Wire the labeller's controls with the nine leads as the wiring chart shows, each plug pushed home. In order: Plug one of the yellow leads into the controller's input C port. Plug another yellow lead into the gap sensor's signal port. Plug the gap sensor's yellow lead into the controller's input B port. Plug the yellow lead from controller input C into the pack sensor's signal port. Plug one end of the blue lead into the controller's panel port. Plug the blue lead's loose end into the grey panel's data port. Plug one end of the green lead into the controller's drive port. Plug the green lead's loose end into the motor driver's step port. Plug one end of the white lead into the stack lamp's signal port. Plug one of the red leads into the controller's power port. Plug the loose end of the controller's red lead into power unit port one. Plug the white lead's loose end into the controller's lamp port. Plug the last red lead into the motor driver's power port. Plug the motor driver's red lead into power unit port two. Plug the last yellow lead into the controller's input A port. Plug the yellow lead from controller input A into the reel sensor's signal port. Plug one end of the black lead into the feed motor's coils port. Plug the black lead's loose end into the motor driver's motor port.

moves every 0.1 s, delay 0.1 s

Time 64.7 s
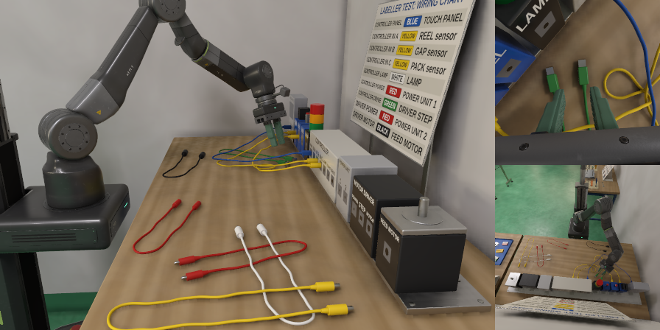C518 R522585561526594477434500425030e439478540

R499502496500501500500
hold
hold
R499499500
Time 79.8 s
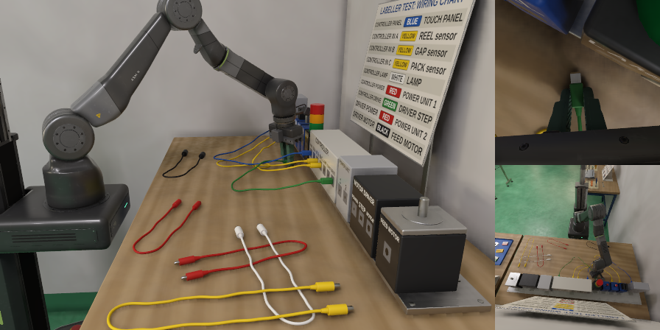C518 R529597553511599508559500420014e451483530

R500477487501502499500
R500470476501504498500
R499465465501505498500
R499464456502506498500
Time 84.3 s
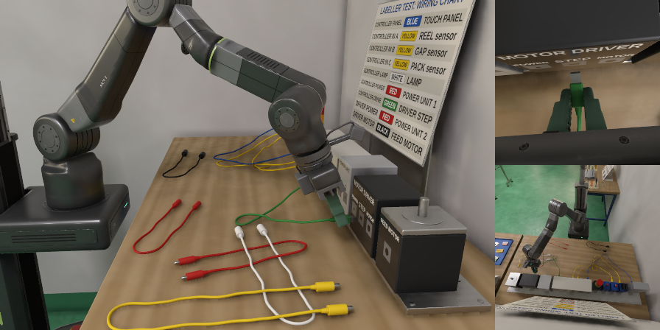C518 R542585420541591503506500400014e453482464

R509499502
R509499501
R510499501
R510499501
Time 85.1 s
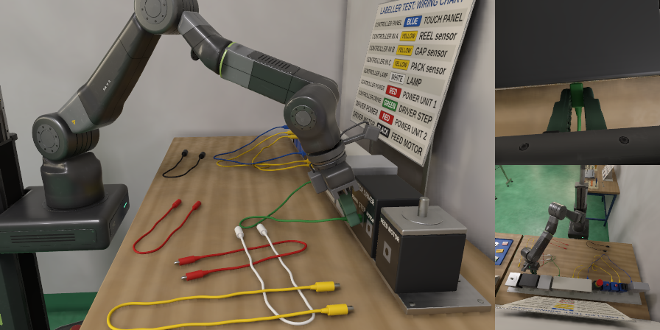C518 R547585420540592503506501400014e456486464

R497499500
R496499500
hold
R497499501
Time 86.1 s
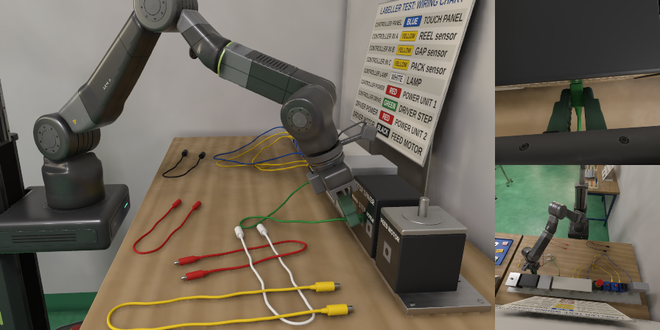C518 R547585420542591503506500400020e455485464

hold
R499498501
R499494501
R497488501
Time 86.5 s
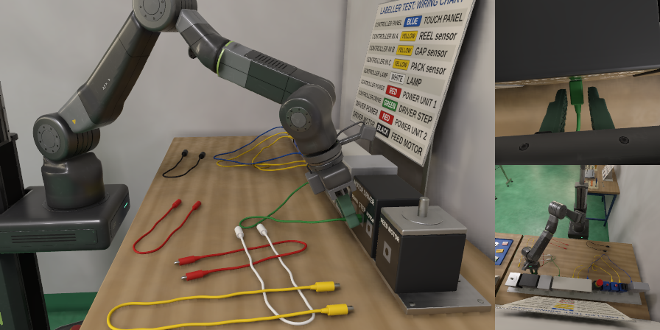C518 R546585420542591503506500400025e455485464

R492482501500497500500
R487478501500493500500
R479479502500485500500
R471483503500477500505
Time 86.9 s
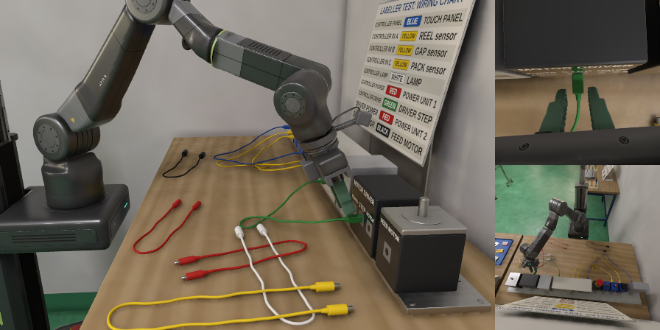C518 R543577420541591506513500401025e451481464

R464491503500469500500
R459498504500464500500
R457503505500461500500
R456506507500460500500
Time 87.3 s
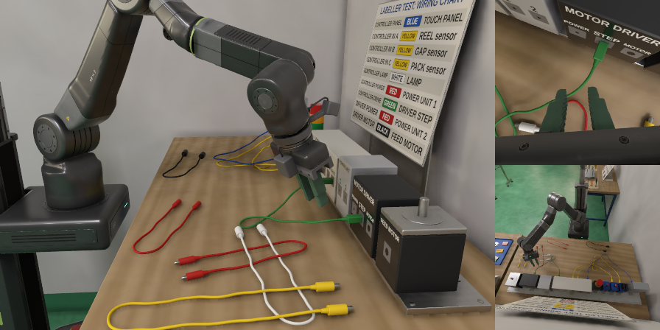C518 R527574421535591523556500417030e444476461

R457510509500459500500
R458514510501459500500
R459517511501460500500
R460519511500461500500
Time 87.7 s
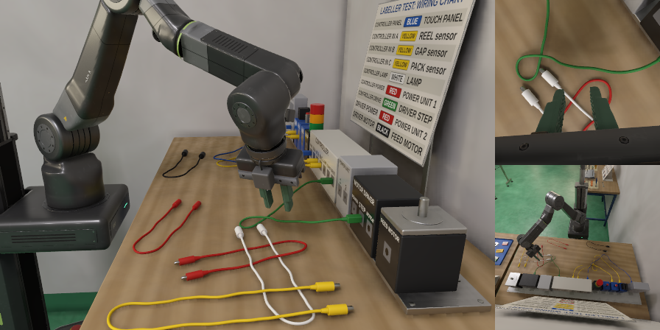C518 R510579424516591539593499463030e442477457

R464516510500464500500
R468513508500469501500
R476508505500478501500
R484504503500486500500
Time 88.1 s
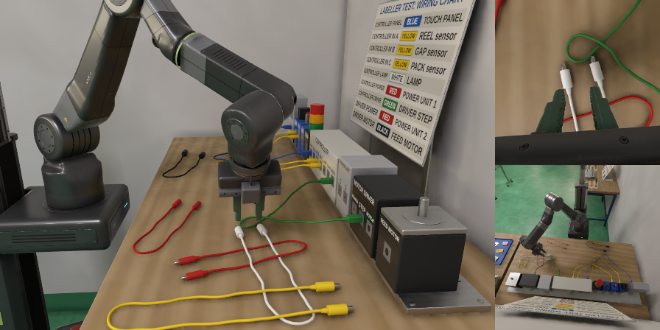C518 R495586428496590542599500511030e443478456

R492501502499493500500
hold
hold
hold
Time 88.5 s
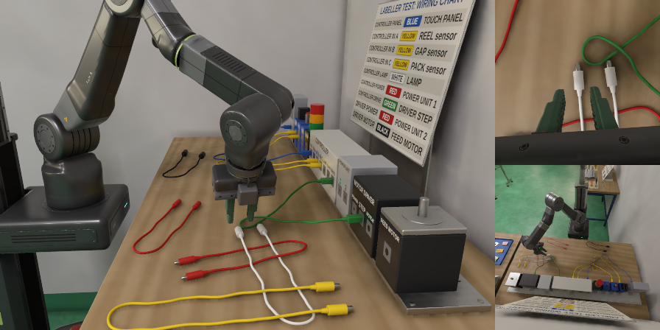C518 R493587428492591541598500520030e443478456

R499506503
R499513507
R499520510501501500500
R499522510
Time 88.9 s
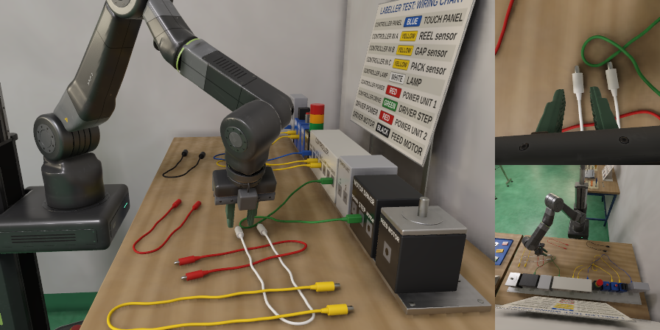C518 R493591430492591541598500520030e444479456

R498517508
R498509506
R498504503
hold
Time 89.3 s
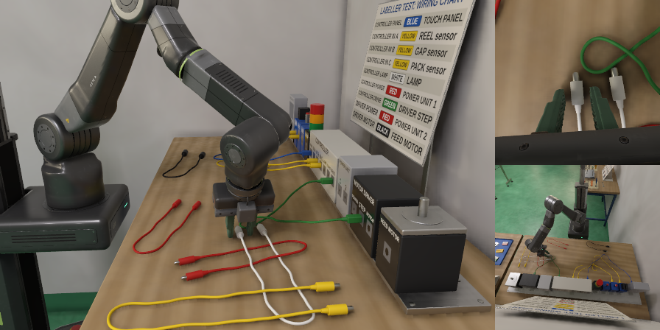C518 R492597433492590542598500519030e447481456

hold
R499499501499500500470
hold
R500499501500500500500
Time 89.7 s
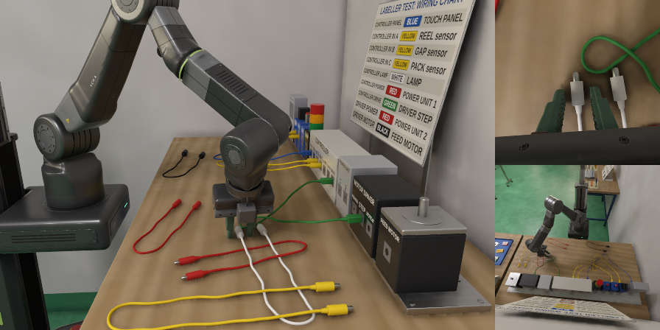C518 R492597433492591542598500519030e447481456

hold
R499499501
hold
hold
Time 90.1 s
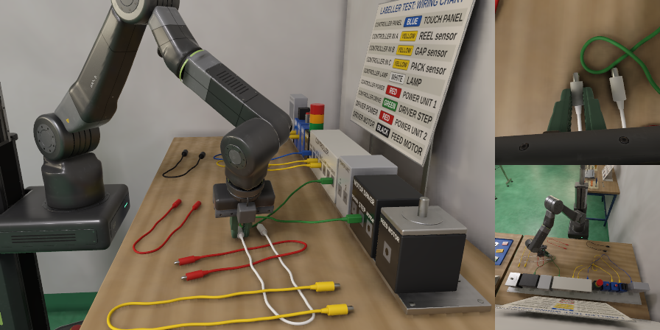C518 R492597433492590542598500519013e447481456

hold
R499495501
R499489501
R500478500500503500500
R500467500500506500500
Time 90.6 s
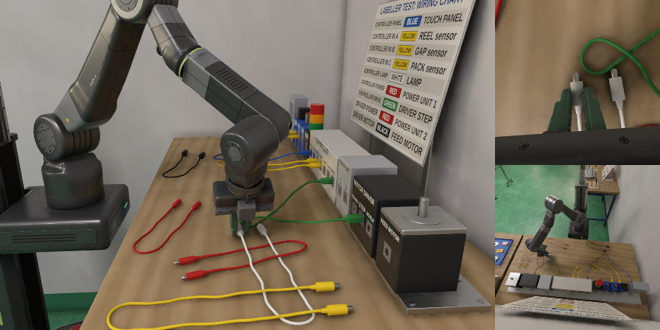C518 R492595433492590542598500519013e446480456

R500453500500511500500
R501443500500515500500
R502437499500519500500
R503434498500521500500
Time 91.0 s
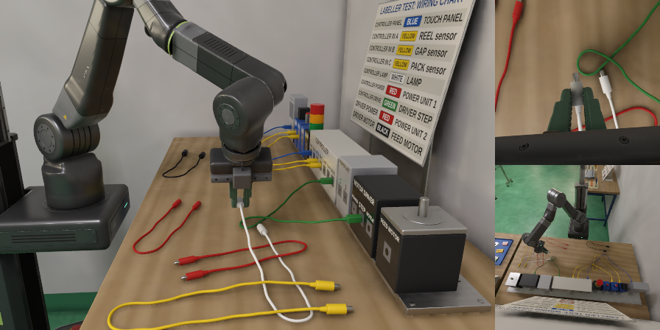C518 R493577432498591542600500504013e437472461

R503433497501522500500
R504433496502522500500
R506434493505522499500
R508435489507522497500
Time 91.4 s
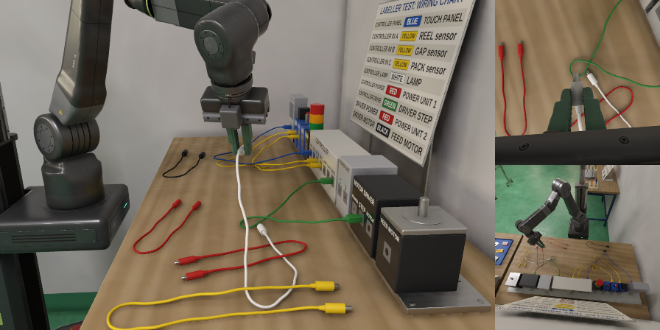C518 R495549431512590542596500472013e424463466

R510435485510522494500
R512435481513522492500
R514435479514522490500
R515436478513522489500
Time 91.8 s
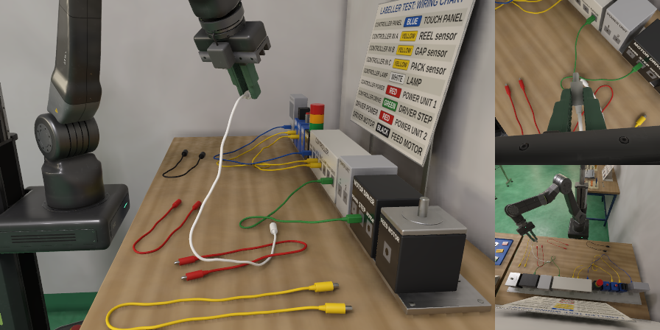C518 R499521424532583546582500443013e417460466

R515435477512522487500
R515435476511522486500
R515435475509522485500
R516434475508522485500
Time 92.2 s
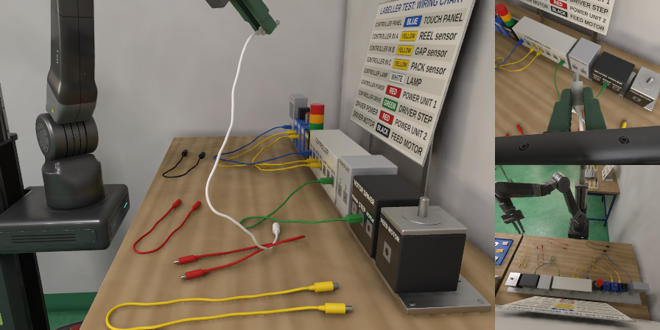C518 R506494414560566545560501420013e413460463

R515434474507523484500
R514435474506523483500
R512437478504522484500
R510443485502520486500
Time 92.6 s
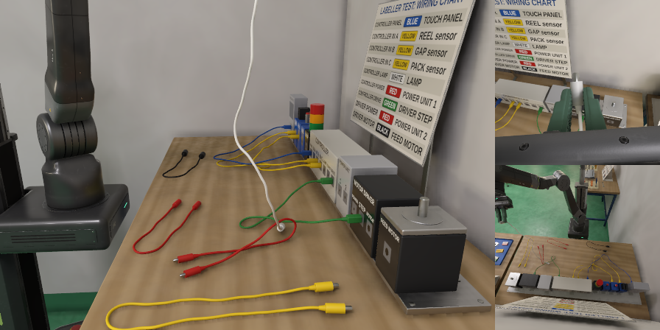C518 R511470405582549531535501406013e409459463

R506457502501516491500
R501471521500511497500
R496487541499507504500
R491499556499503509500
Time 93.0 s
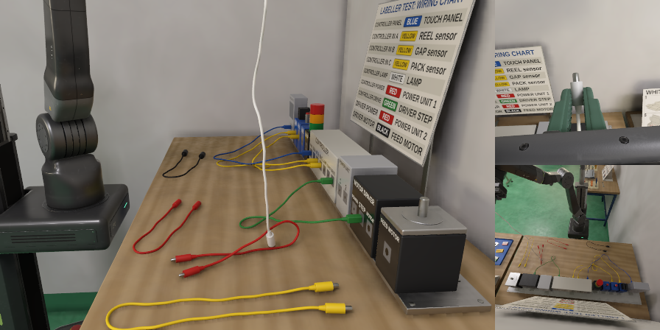C518 R515448403593535508508501400013e405455470

R489505565499501512500
R488507566499500513500
R488507566499499513500
R487507566500499513500
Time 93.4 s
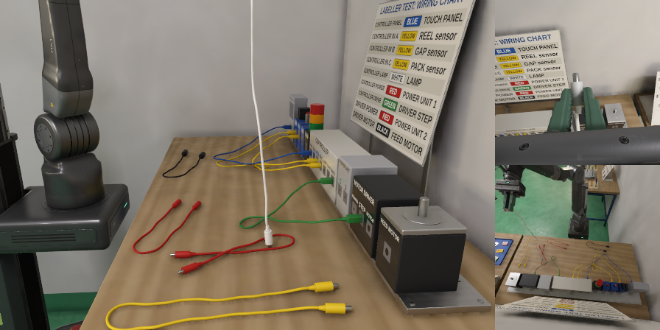C518 R511448425589546505505500400013e394451486

R487507567500500513500
R488507567500500513500
R488507567500499513500
R487507566500499512500
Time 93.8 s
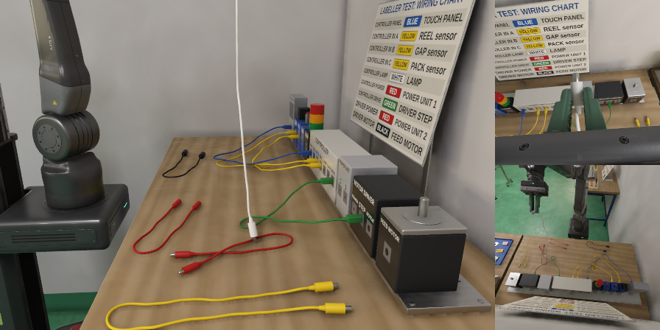C518 R505452457577564504505500400013e383450494

R487507566500499512500
R487507566500499513500
R488507566500499513500
R488506566500500513500
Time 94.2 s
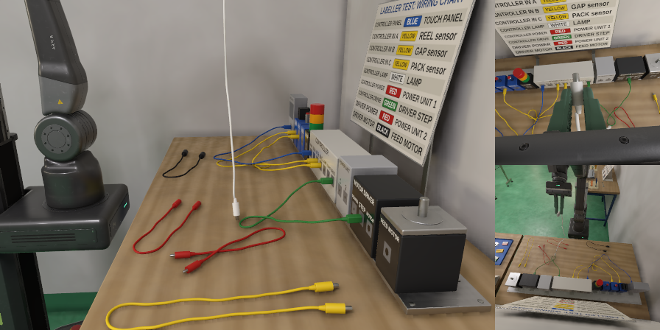C518 R499455484564577504505500400013e379450495

R488507566500500513500
R489508565500499512500
R492515560500499511500
R496523552501499509500
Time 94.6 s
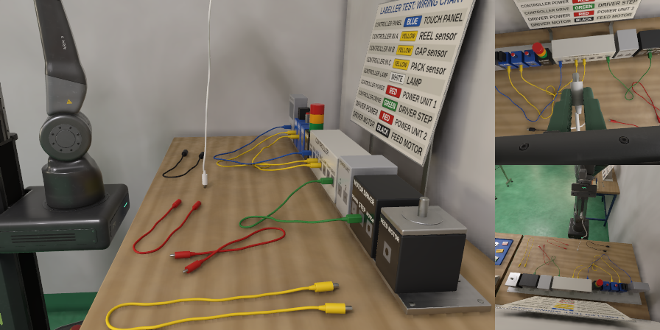C518 R493458512550587502505500400013e384450496

R504535540501499507500
R510546528
R516555519501500502500
R516556514
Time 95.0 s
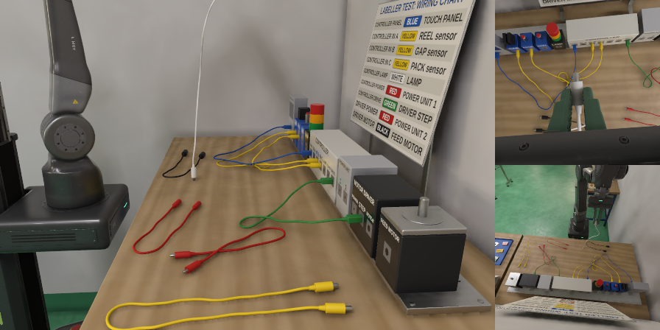C518 R494472530541591502505500400013e389450499

R511537508
R504513502
R499500499
hold
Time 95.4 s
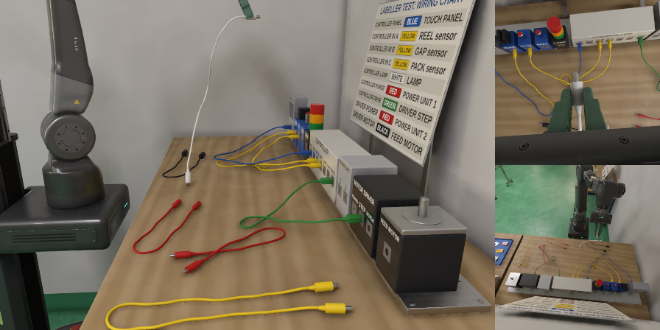C518 R499487534540592503505501400013e390450500

hold
hold
R500500499
R501500498
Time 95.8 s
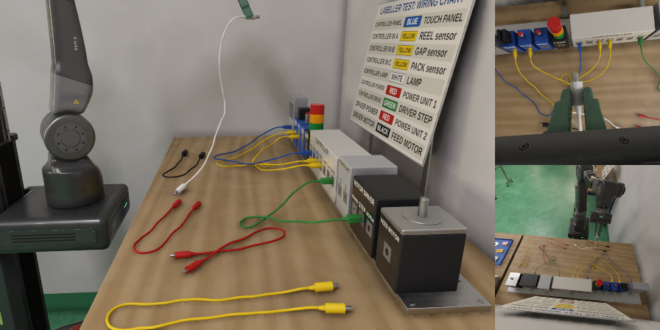C518 R498487534540591503505501400013e390450500

hold
hold
hold
hold
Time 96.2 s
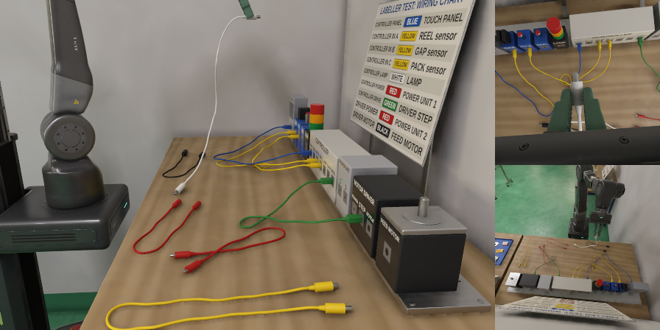C518 R499488533540592503505501400013e390450500

hold
R507526505
R515552510
R520564513
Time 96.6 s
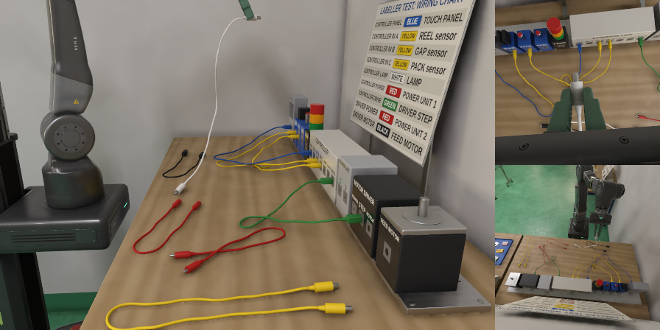C518 R500491534540591503505501400013e391450500

R519562513
R518562513
R518562513
R519562512
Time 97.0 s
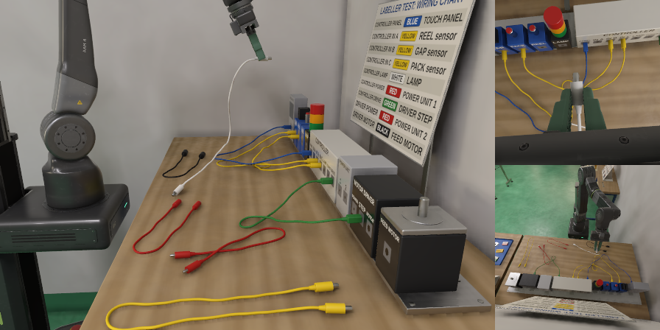C518 R508518540540592503505501400013e399452506

R519562512
R519562512
R518562513
R519561512
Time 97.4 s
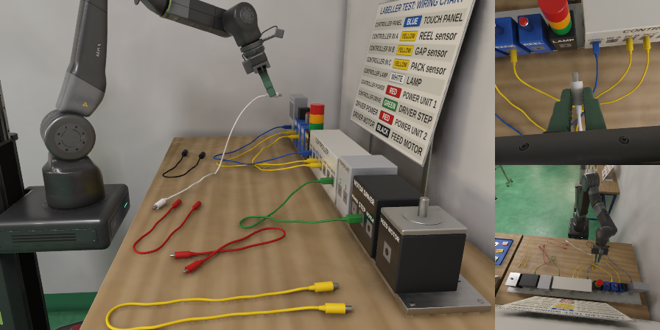C518 R516545546540592503505501400013e413456514

R519559511
R520554509
R520548507
R519537504
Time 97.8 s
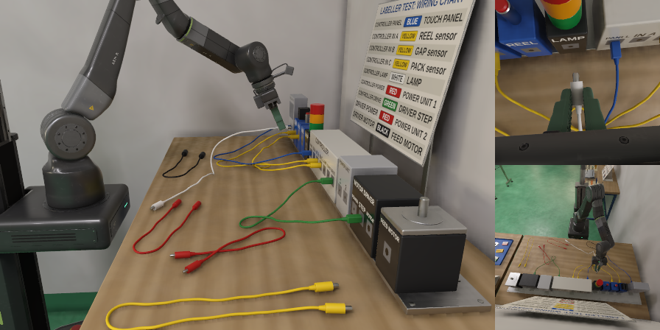C518 R525570551540592503505500400013e429465524

R516526501
R511514500
R506506500
R502501499
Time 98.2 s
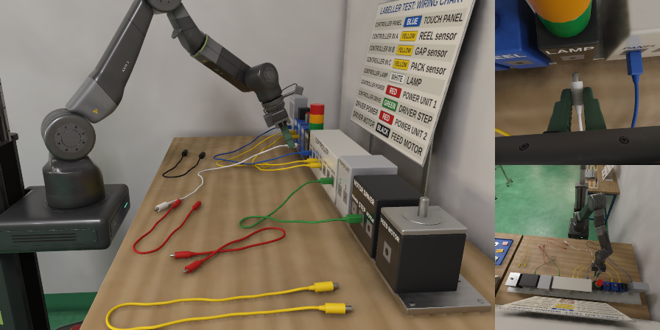C518 R531582552540592503505501400013e439473528

hold
hold
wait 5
R501499500
R505500501
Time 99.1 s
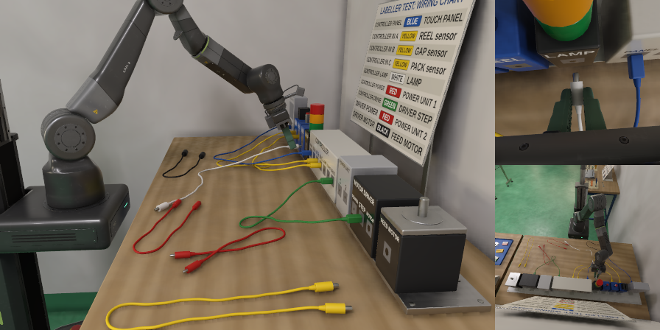C518 R533583552540592503505501400013e440473528

R507500501
R508500500
R508499500
R508499500
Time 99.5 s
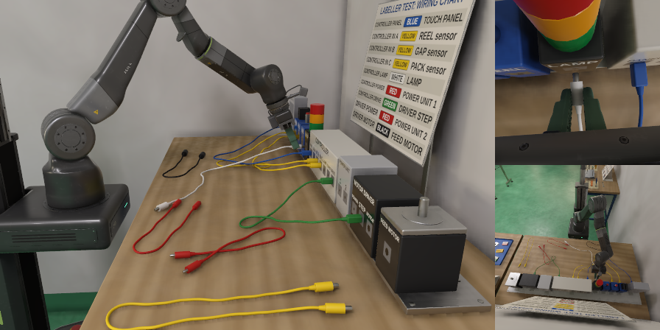C518 R535584553540592503505501400013e441475529

R508499500
R510499500
R510499500
R510499500
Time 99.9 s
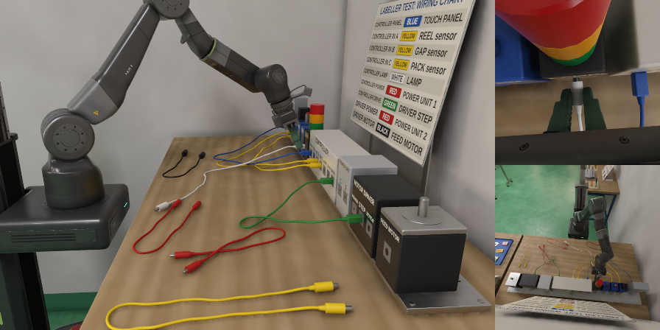C518 R538584553539592503505501400013e443476529

R508499500
hold
hold
R503499500
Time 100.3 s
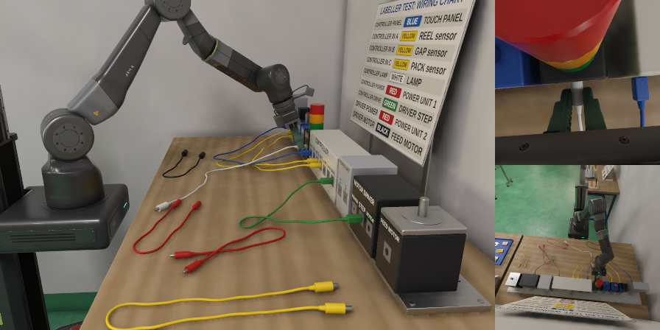C518 R539584553538592502506500400013e444477530

R499499500
R499499499500500498500
R499499499
hold
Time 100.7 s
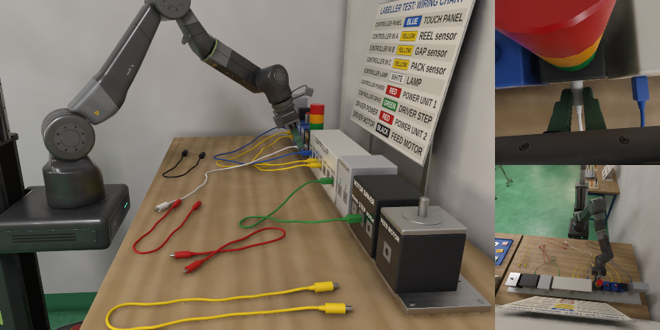C518 R539584553540592503506500400013e444476529

hold
R499499499500500500512
hold
hold
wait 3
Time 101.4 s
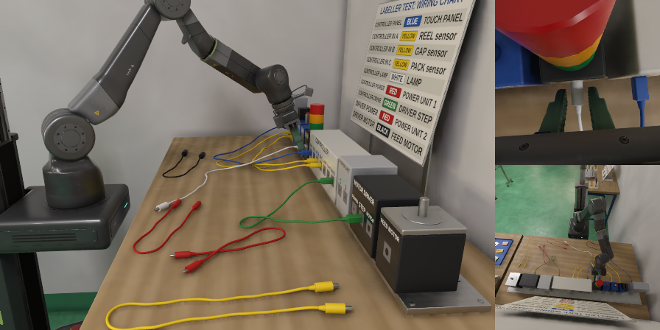C518 R539584553540592503506500400025e444476529

R499496499
R499492499
R496486498500499500500
R491479495500498500500
R484475487500495500500
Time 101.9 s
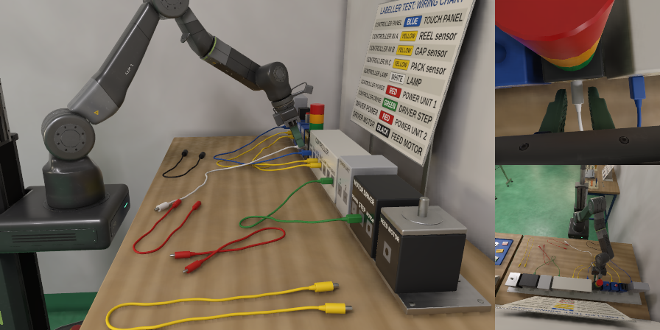C518 R539582553540592503506500400025e442475529

R477476477500491500500
R471481467500487500503
R465487459500484501500
R460493454500482501500
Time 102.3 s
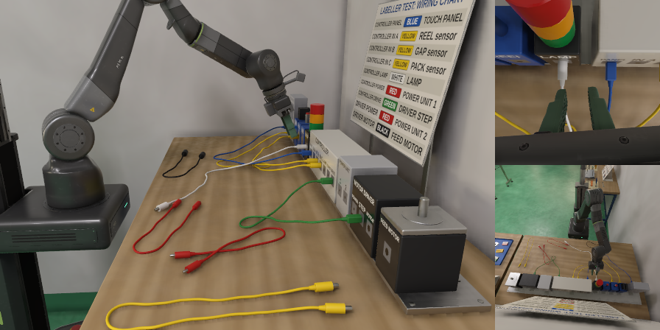C518 R531572546540592507516500401025e432466520

R459496452500481501500
R458497451499480501500
R459498450499480502500
R458499450499480502500
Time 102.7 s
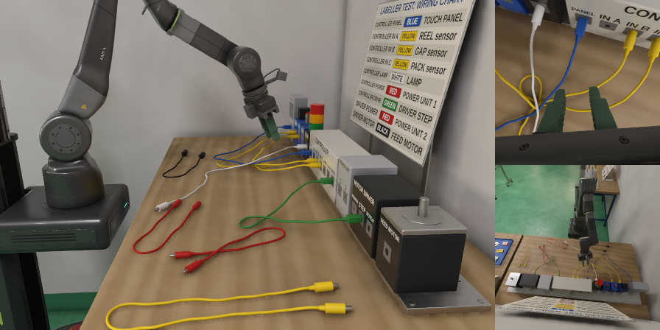C518 R513569524535592518545500411028e420458507

R458500451499480501500
R458500451499480501500
R458501451499480502500
R460503452499480502500
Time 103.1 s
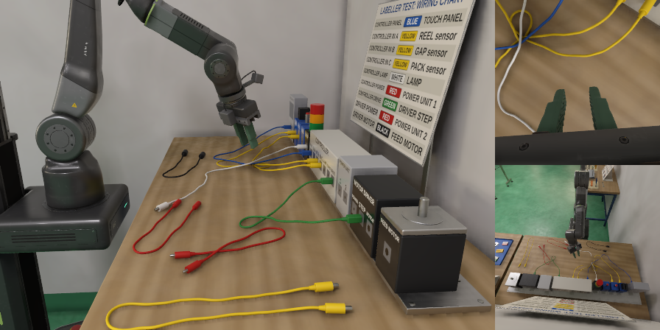C518 R496569503528592526569500427028e410454497

R462506455498481501500
R465511459498482501500
R469516463499483501500
R472521466499485501500
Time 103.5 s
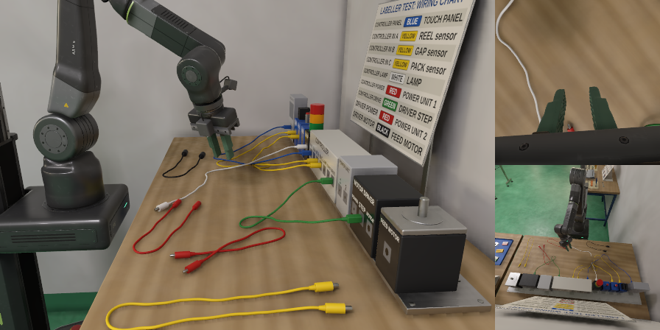C518 R480572484519593531586500449028e406453491

R474524469498486501500
R476523473498487501500
R480520476499488501500
R484515481499491501500
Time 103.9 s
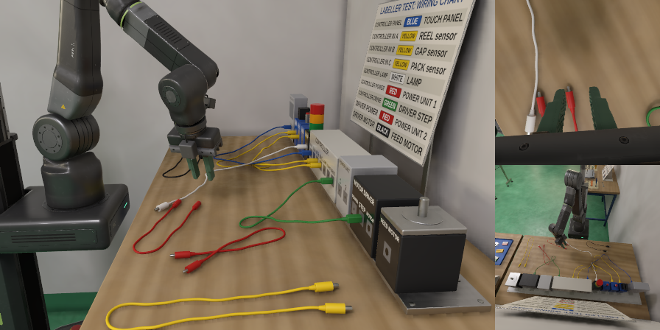C518 R469581470511594533595500468028e412455484

R489510488499494500500
R493506494499496500500
hold
hold
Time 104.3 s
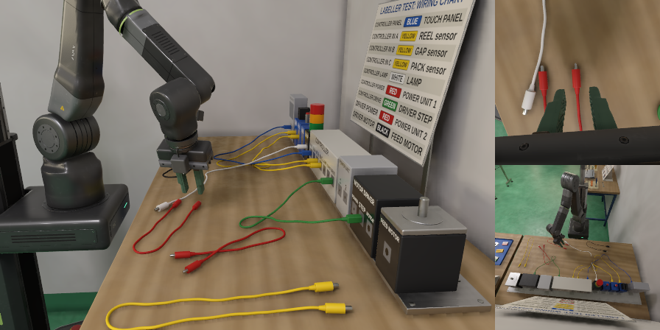C518 R465586464508594534598500478028e416457480

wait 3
R500500501
hold
R500500501
hold
hold
R500507504500501500500
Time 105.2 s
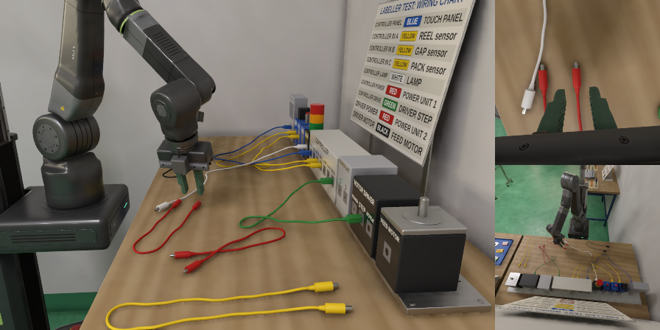C518 R465586464507594534598500479028e416457480

R500514507500502500500
R501521510500502500500
R501523510500502500500
R501518508
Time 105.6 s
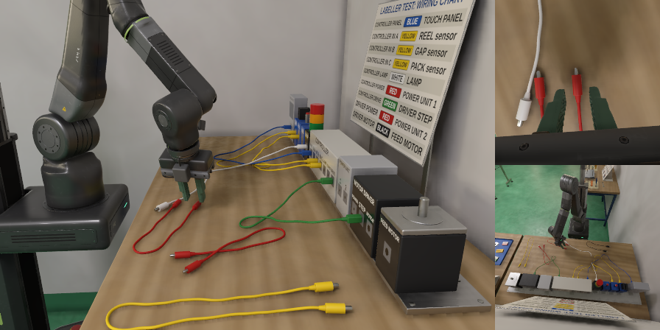C518 R465593467508594533597500476028e421458479

R501511505
R500505503
hold
hold
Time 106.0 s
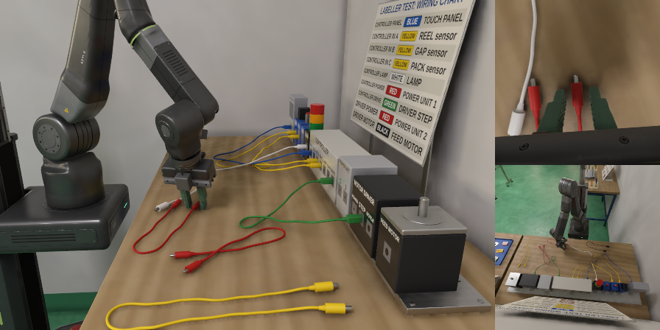C518 R466598469508594533597500476028e426461478

R499499500500500499472
hold
hold
hold
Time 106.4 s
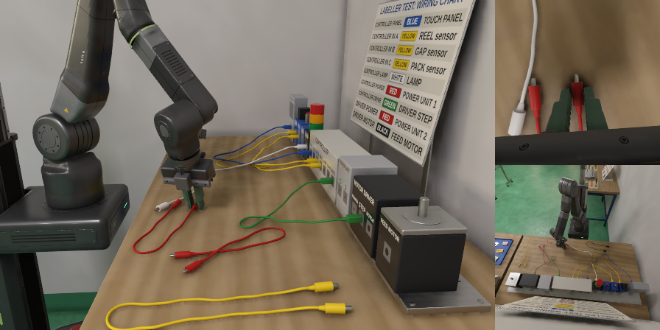C518 R465598469509594533597500476012e425461478

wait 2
R500496500
R500491500500501500500
R500481501500503500500
R502471501500506500500
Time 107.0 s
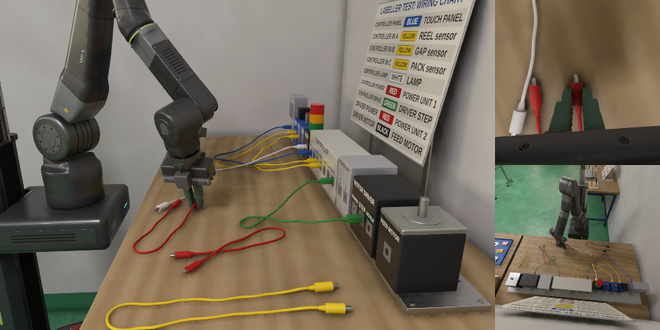C518 R466596469509594533597500475011e424460479

R505460501500512500500
R510455502500517500500
R519458505500522500500
R531465507500525501500
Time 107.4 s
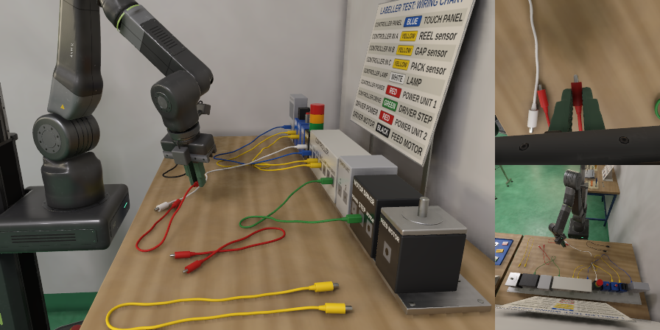C518 R467583469513594532593500463011e410454485

R544477509500527501500
R553488511500527500500
R559496513500528499500
R562499513500528499500
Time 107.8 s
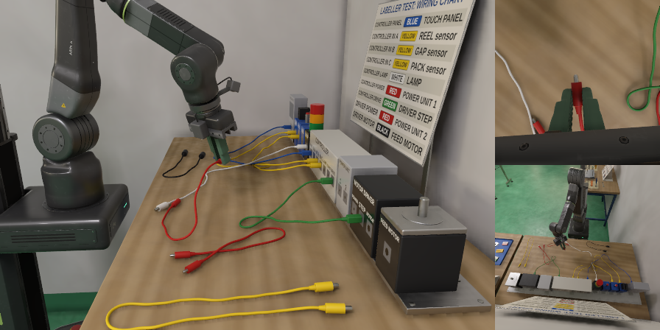C518 R485570473523594524570500428011e408453489

R562500513500528499500
R561501513500527499500
R558506512500526499500
R553512511500524500500
